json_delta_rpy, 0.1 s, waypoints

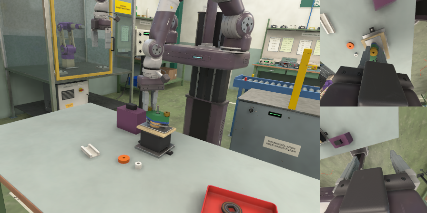R 325 -384 369, 0 -1 -100, 0 -100 1, 94. L 398 20 167, 0 0 -100, -90 43 0, 23. Base. Camera 1006 547 438, -75 -58 -31, -63 77 7

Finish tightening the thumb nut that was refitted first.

{"right": {"position": {"x": 0.3, "y": 0.7, "z": 0.2}, "rotation": {"roll": 0.4, "pitch": 0.0, "yaw": 0.0}}, "left": {"position": {"x": 1.3, "y": -1.5, "z": 0.0}, "rotation": {"roll": 0.2, "pitch": 0.0, "yaw": -1.6}, "grip": 0.44}, "base": {"forward": 0.0, "left": -0.1, "turn_left": 0.0}}
